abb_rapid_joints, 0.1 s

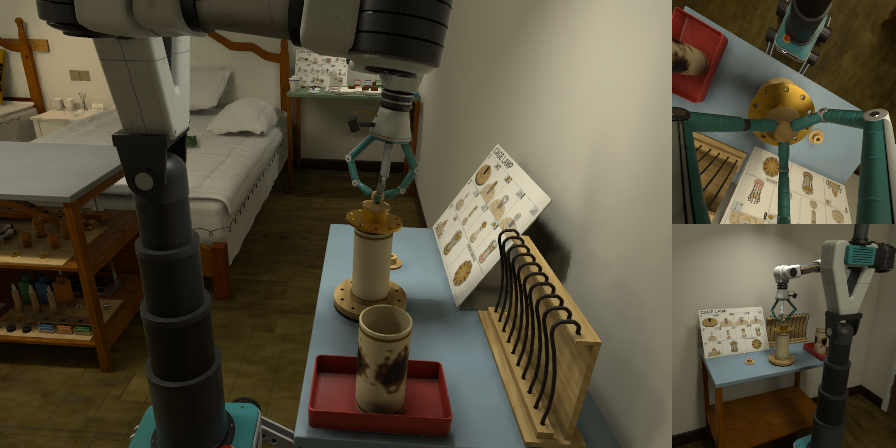R joints 86 20 -101 116 89 -80 10, 412 52 229, -13 0 -99, 7 100 -1, 19, tips 0 -16 166, 14 8 167, -15 8 167. Torso joints 489. Base. Camera 338 -847 601, 0 91 -42, 100 2 2
MoveAbsJ [86.4,19.9,-100.7,116.2,88.6,-80.4,10.0], vmax, fine, tool0;
g_MoveTo 19.5;
Set_thumb [0.0,-16.1,166.0];
Set_index [13.6,7.6,167.0];
Set_middle [-14.6,8.1,167.1];
Set_torso [488.6];
Set_base [0.0,0.0,0.0];

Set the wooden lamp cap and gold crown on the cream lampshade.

MoveAbsJ [86.2,19.7,-100.9,115.9,87.9,-80.1,10.0], vmax, fine, tool0;
g_MoveTo 4.7;
Set_thumb [0.0,-9.6,163.4];
Set_index [1.9,1.6,160.1];
Set_middle [-2.6,1.2,160.2];
Set_base [0.0,0.1,0.0];
